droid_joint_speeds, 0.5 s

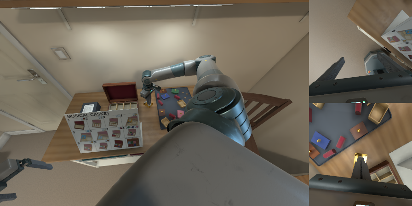R joints 47 68 -71 109 -111 76 36, 479 -439 91, -1 0 -100, -9 100 0, 3. L joints 114 -23 147 115 85 40 102, 529 288 190, 0 0 -100, 0 -100 0, 128. Torso joints 852. Base. Head -50 52. Camera 104 -60 770, 39 -47 -79, -77 -64 0

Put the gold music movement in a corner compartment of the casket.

[0.30, -0.45, -0.18, -0.30, 0.01, 0.12, -1.35, 1.00, 0.01, 0.00, 0.00, 0.01, 0.00, 0.00, 0.00, 0.00, -0.003, 0.000, 0.000, 0.000, 0.00, 0.00]
